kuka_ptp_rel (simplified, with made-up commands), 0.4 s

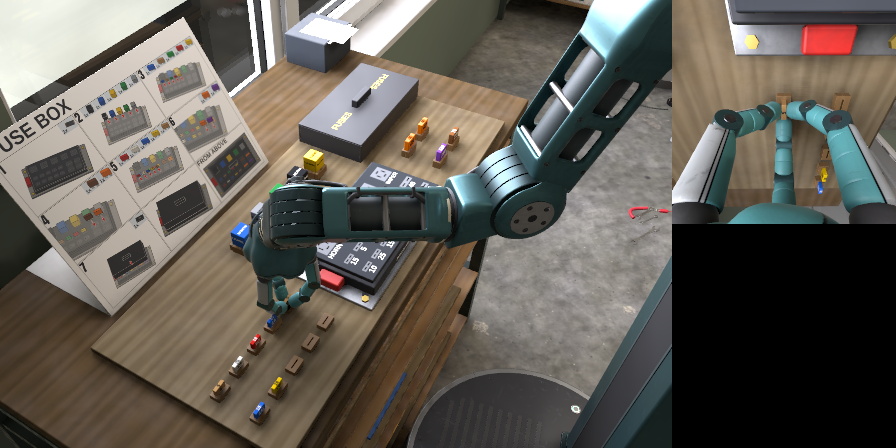R joints -30 13 86 -37 -85 -111, 460 144 38, 0 0 -100, -77 64 0, 7, tips 0 -11 153, 10 6 153, -11 6 152. Torso joints 750. Base. Camera 192 638 756, 25 -66 -71, -94 -35 -1

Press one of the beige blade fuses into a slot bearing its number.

GRIP(0.0)
SET_thumb({thumb_x 0.0, thumb_y 6.3, thumb_z -3.6})
SET_index({index_x -7.8, index_y -5.1, index_z -4.5})
SET_middle({middle_x 6.6, middle_y -3.9, middle_z -3.8})
